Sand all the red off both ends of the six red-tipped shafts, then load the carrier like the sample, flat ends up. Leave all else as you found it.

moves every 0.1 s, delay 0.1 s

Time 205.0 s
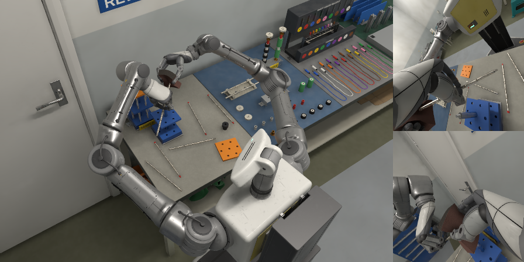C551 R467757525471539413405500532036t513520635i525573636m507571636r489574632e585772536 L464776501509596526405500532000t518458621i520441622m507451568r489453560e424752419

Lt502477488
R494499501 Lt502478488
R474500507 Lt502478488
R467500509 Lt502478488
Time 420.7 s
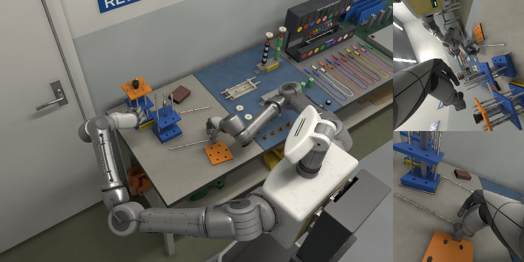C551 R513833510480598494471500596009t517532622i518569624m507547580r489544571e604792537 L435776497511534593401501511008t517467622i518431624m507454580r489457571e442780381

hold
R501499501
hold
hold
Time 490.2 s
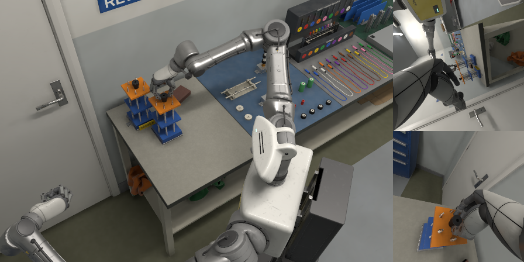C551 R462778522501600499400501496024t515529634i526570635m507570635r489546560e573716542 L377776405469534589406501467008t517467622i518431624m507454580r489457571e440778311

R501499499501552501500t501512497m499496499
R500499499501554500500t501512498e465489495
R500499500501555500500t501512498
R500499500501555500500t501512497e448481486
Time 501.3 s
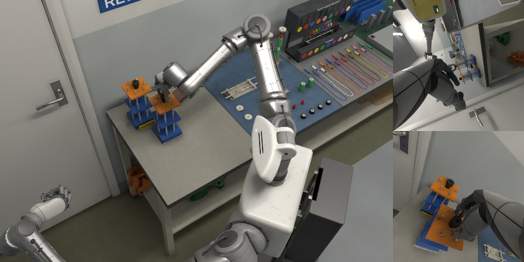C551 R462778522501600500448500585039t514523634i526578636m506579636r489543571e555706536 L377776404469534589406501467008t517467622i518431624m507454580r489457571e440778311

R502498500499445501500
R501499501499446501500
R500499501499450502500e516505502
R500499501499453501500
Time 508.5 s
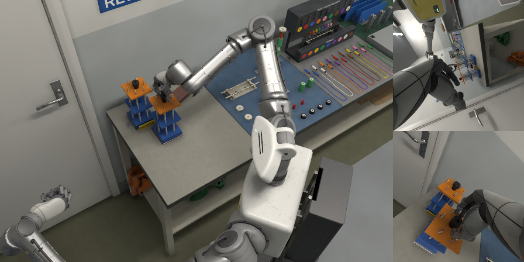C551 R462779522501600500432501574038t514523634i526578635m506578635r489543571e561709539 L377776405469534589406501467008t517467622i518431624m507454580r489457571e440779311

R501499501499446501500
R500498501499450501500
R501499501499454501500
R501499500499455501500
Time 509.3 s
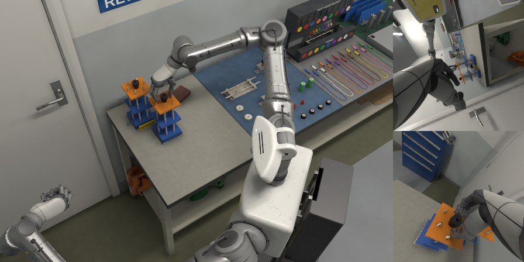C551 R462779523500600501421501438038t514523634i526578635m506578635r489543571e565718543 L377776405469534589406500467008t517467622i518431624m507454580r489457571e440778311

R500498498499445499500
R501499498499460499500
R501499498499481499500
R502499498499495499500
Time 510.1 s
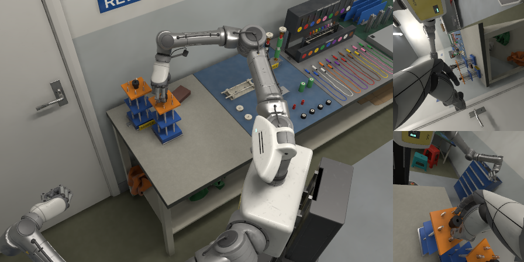C551 R462778522500600500475500403038t514523634i526578635m506578635r489543571e551723543 L377776405469534589406500467008t517467622i518431624m507454580r489457571e440778311

Rt500503500i500499500m500498500
Rt501506500i500495500m500494500
Rt501509500i500492500m500491500
Rt501505500i500490500m500495500
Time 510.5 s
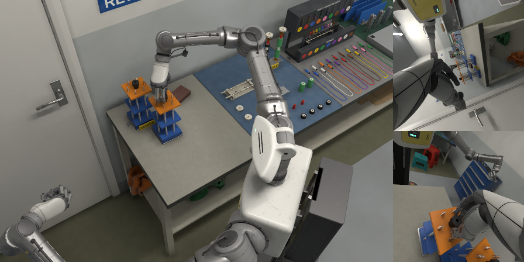C551 R462779522500600500475500403034t514526634i526576635m506576635r489543571e551723543 L377776405469534589406500467008t517467622i518431624m507454580r489457571e440778311

Rt500499500i500496500m500495500
Rt500502499i500501500m500499500
Rt501507498i499500499m500497499r500500499
Rt501513497i499497499m500497498r500500497
R501499500500506500500t501510498
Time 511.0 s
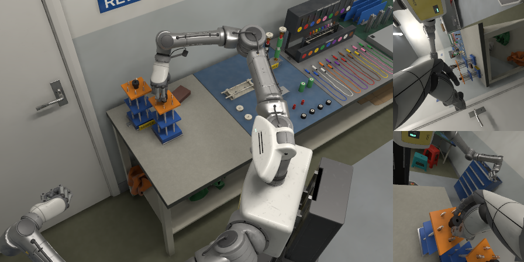C551 R462779522500600500475500403025t515529634i525571635m506570635r489543570e551723543 L377776405469534589406500467008t517467622i518431624m507454580r489457571e440778311

R501499499501526500500t501508499i500497500m500497499r500500497e520494501
R501499499501544500500t500507498r500500497
R502499500501553501500t500508498r500500497
R502499500500554501500t501509498i499496499m500496499r500500497e538489498
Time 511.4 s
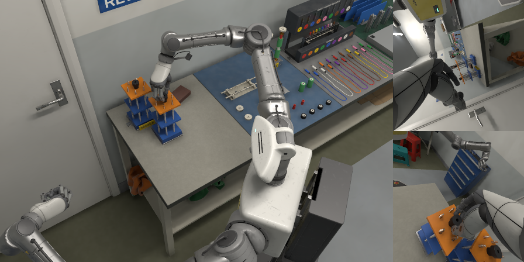C551 R462779522501600501446501416024t515530634i526571635m507571635r489543567e559720543 L377776405469534589406501467008t517467622i518431624m507454580r489457571e440779311

R501499499500552501500t501510498r500501497
R501499499500550501500t501510497i499495498m500495498r500501497
R501499499500548502500t501510497
R500499498501547502500t501511497r500501498
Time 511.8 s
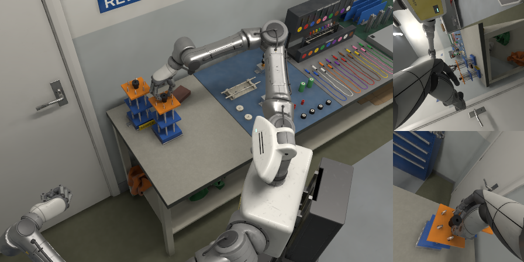C551 R462779522502600500403502474024t515530634i526571635m507570635r489544563e572717543 L377776404469534589406501467008t517467622i518431624m507454580r489457571e440779311

R500499499501549501500t501511497
R500499499501553500500t501511498r500501499e474493498
R500499499501555500500t500511498r500502499
R500498499501556500500t500511498e453483490
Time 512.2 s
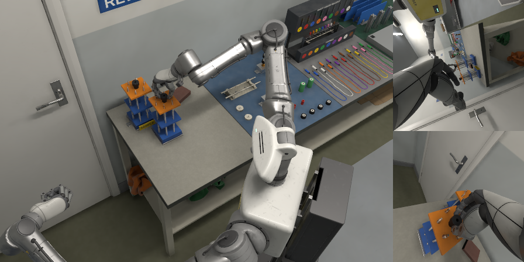C551 R462779522501600499409501542024t515530634i526571635m507570635r489545561e570716542 L377776405469534589406500467008t517467622i518431624m507454580r489457571e440779311

R500499499501555500500t501511497
R499499500501555499500t501511497e443481481
R499499500501555499500t501511497
R500498500502556499500t501512498
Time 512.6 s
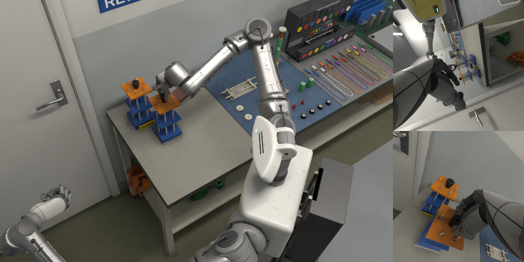C551 R462779522499600498464502593024t515530634i526570635m507570635r489547560e552710537 L377776405469534589406500467008t517467622i518431624m507454580r489457571e440779311

R500499500501556498500t501512497e448488474
R500499500501555498500t501512497e452480467
R500498500501542499500t501512497e464481470
R500498500501521499500t501511498
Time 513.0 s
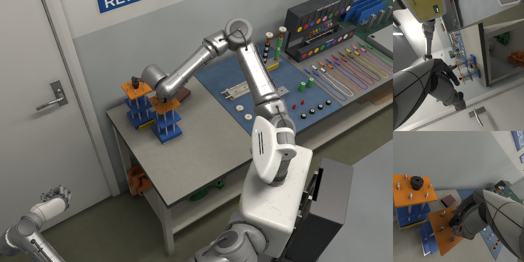C551 R462779522499600499548501588024t515530634i526570635m507570635r489547560e530701525 L377776404469534589406500467008t517467622i518431624m507454580r489457571e440778311

R501498501t500511497
Rt500510497
Rt500510497
Rt500505499i500498500m500498499
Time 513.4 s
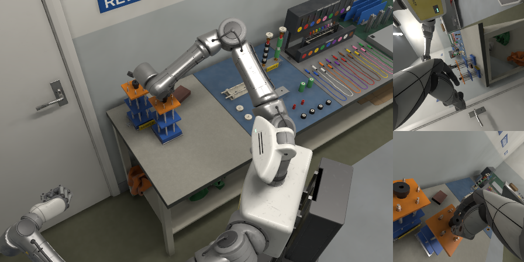C551 R462779522499600500557501582024t515530634i526571635m507570635r489547560e529701523 L377776404469534589406501467008t517467622i518431624m507454580r489457571e440779311

Rt500500501i500501500m500501500
hold
Rt500499500i500501500m500501500
Ri500501500m500501500
Rt500499499i500502500m500502500
Rt499495499i500506500m500506500r500499501
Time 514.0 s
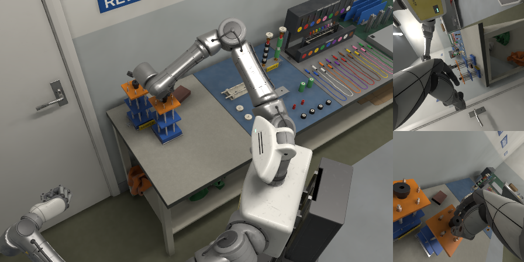C551 R462778522500600500556500583028t515528634i526572635m507572635r489547560e529701523 L377776404469534589406501467008t517467622i518431624m507454580r489457571e440779311

Rr500498505
Rr500499506
Rt500499500r500499506
R501499500500487500500r500499506
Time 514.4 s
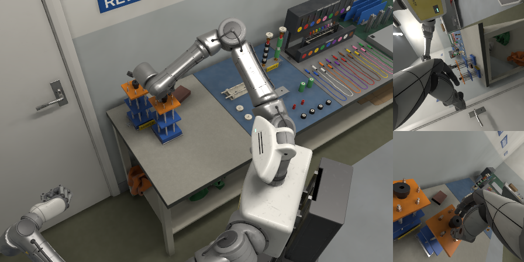C551 R462778522500600500556500583038t514523634i526578635m507578635r489545565e529701523 L377776404469534589406501467008t517467622i518431624m507454580r489457571e440779311

R501500501500466500500
R502500501500450500500r500499503e533505519
R503499500500445501500
R503499500500445501500
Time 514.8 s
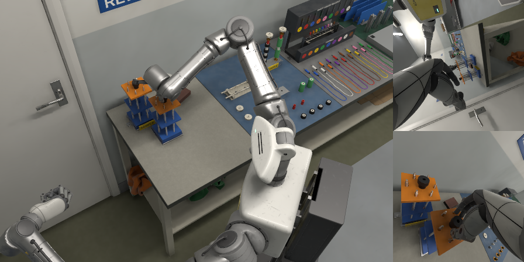C551 R462779522501600500501500600038t514523634i526578635m507578635r489544571e541702530 L377776404469534589406501467008t517467622i518431624m507454580r489457571e440779311

R502499500500445501500r500500501e548517523
R501500500500445500500
R501499500499445501500
R502499500499445501500
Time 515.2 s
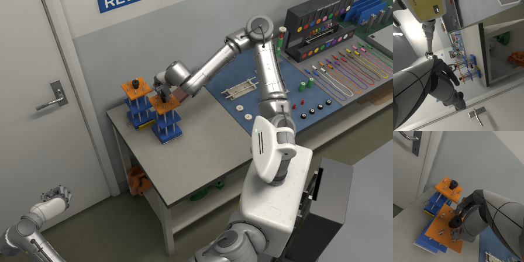C551 R462779522501600501438500578038t514523634i526578635m507578635r489544571e556707537 L377776405469534589406501467008t517467622i518431624m507454580r489457571e440779311

R502499501499445501500e538514508
R501499501499447501500
R500498501499450501500
R501499500499453501500
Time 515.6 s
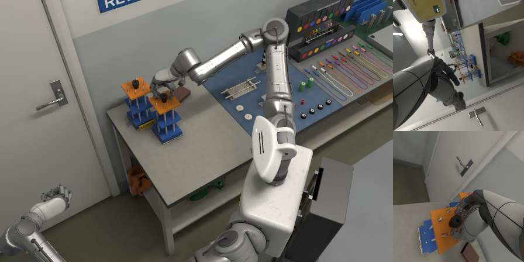C551 R462779522502600501400502506038t514523634i526578635m507578635r489544571e573714541 L377776405469534589406500467008t517467622i518431624m507454580r489457571e440779311

R501499501499455501500
R500498500499455501500e483511505
R500498499499451500500
R500499499499447500500
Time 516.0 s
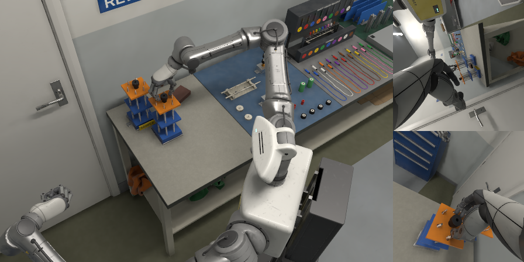C551 R462779522500600501412501452038t514523634i526578635m507578635r489544571e571716542 L377776405469534589406500467008t517467622i518431624m507454580r489457571e440779311

R500498498499445500500
R500499498499446499500
R501499498499462499500
R501499498499482499500
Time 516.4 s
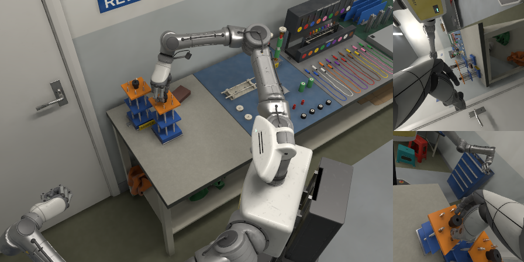C551 R462779523499600501468500405038t514523634i526578635m507578635r489544571e556721543 L377776405469534589406500467008t517467622i518431624m507454580r489457571e440779311

hold
hold
hold
Rt501504500i500497500m500496500
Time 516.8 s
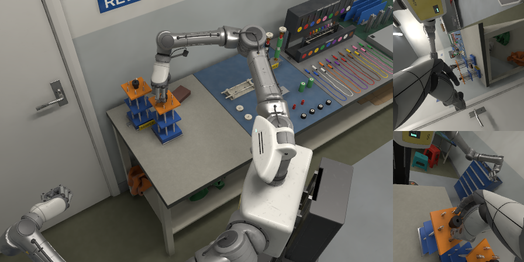C551 R462778522500600500476500403038t514523634i526578635m507578635r489544571e551723543 L377776405469534589406500467008t517467622i518431624m507454580r489457571e440779311

Rt501507500i500494500m500492500
Rt502510500i500490500m500490500
Ri500491500m500495500
Rt500498500i500499500m500501500
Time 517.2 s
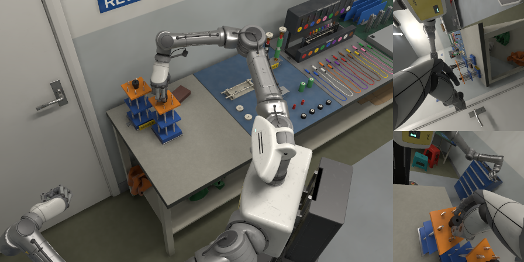C551 R462779522500600500475500403025t515530634i526572635m507571636r489544571e551723543 L377776405469534589406501467008t517467622i518431624m507454580r489457571e440779311

Rt500502499m500498499r500500499
Rt500507498i499499499m500496498r500500497
R501499500500502500500t500507498
R501499500500518500500t500507499i499496499m500496499r500500497
R502499500500538500500t500506499m500496499r500500497e531491502
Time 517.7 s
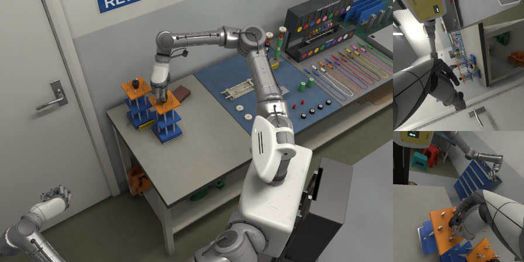C551 R462779522501600500467500406024t515530633i526572635m507570635r489544568e553722543 L377776405469534589406501467008t517467622i518431624m507454580r489457571e440779311

R503498499500551501500t500506499r500500497
R503499500501555501500t500507498i499495499m500496499r500500497
R502499500500553501500t500508498m500495498r500500497
R501499499500550501500t500508498i499494499m500494498r500501497
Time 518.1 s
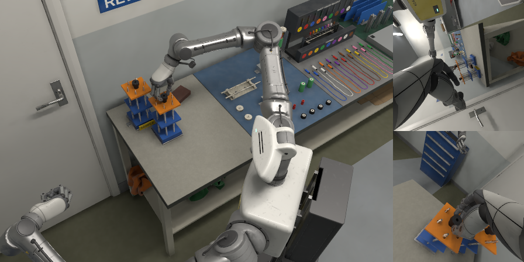C551 R462779523501600501417502444023t515531634i525572635m507570635r489544565e566719543 L377776404469534589406500467008t517467622i518431624m507454580r489457571e440778311

R501499498500548501500t500508498r500501497e514494497
R501499498500548502500t500508498
R501499498500549502500t500508498r500501498
R501499498501552501500t500509498
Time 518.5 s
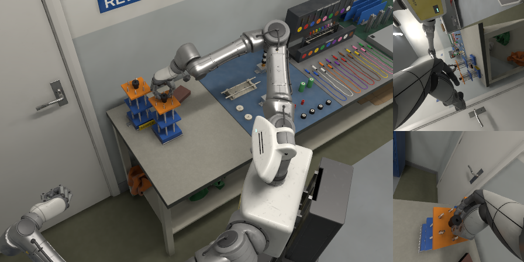C551 R462779523501600499400501509023t515531634i525571635m507569635r489545562e574717542 L377776405469534589406501467008t517467622i518431624m507454580r489457571e440779311

R501499498501554500500t500509498m500496499r500501499
R500498498501555500500t500509498r499501499e457485492
R500498499501555500500t499509498
R500498499501555500500t499509498
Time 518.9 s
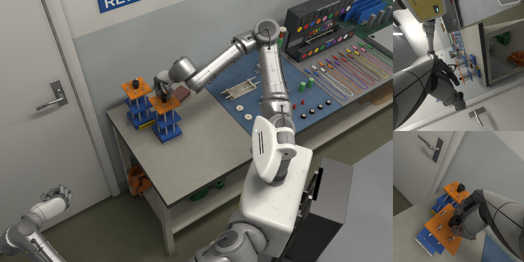C551 R462779522500600499433501574023t515530634i525571635m507569635r489546560e564714541 L377776405469534589406500467008t517467622i518431624m507454580r489457571e440779311

R500499499501556500500t500510498i500496499e443482480
R500499499501556499500t500510498
R500498499501555499500t500510498
R500499499501555499500t500510497e450483469
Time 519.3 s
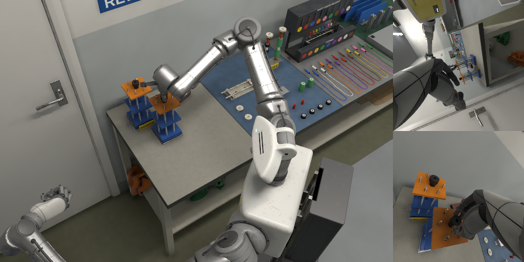C551 R462779522499600499505501600023t515530634i526570635m507569635r488546560e544707534 L377776404469534589406500467008t517467622i518431624m507454580r489457571e440778311

R500499499501549499500t499510497e458474463
R500498500501530499500t499510497
R500498500501511499500t499510498
Rt499509498m499495498
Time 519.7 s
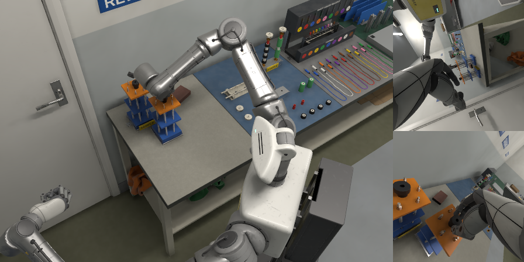C551 R462779522500600500556500583023t515531634i526571635m507569635r488546560e530700523 L377776404469534589406501467008t517467622i518431624m507454580r489457571e440779311

Rt499509498
Rt499506499i499497499m500497499
Rt500502500i500499500m501500500
Rt500499500i500501500m501501500
Rm500501500
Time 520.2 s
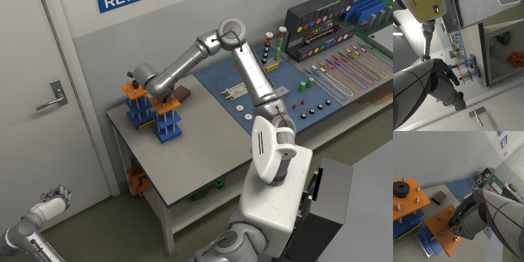C551 R462779522500600500556500583025t515530634i526572636m507570636r488546560e529700523 L377776404469534589406501467008t517467622i518431624m507454580r489457571e440779311

Ri500501500m500501500
Rt500499500i500501500m500501500
Rt499496500i500504500m500504500
Rt499494500i500505500m500509500r500498504
Rt499495500r500499506
Rt500498500m500504500r500499507
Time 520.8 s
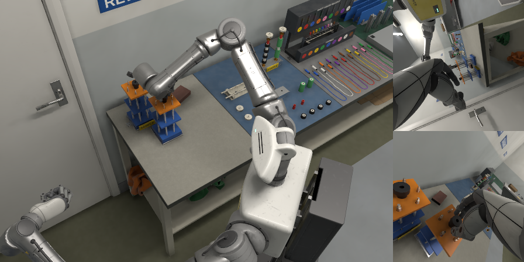C551 R462779522500600500556500583033t514526634i526576635m507575636r488546561e529700522 L377776404469534589406501467008t517467622i518431624m507454580r489457571e440779311

Rr501499506
Rm500499500r501499505
R501499501500494500500
R501499501500475500500r500499502e514500508
